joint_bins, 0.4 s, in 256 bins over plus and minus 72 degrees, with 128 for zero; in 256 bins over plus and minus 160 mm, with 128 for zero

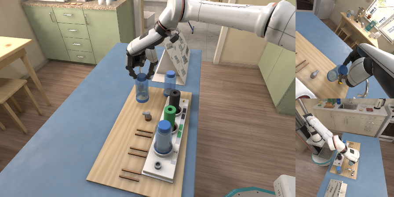R joints 31 36 58 9 70 -71, 749 -294 188, 1 0 -100, 98 20 1, 20, tips 21 37 177, 22 95 178, 9 62 95, -14 58 84, -30 58 76. Torso joints 366. Base. Camera 543 294 606, 22 -72 -66, -96 -28 -2

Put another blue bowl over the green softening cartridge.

130 120 125 125 166 83 10 128 128 128 128 128 128 128 129 125 127 130 126 127 129 125 128 128 128 128
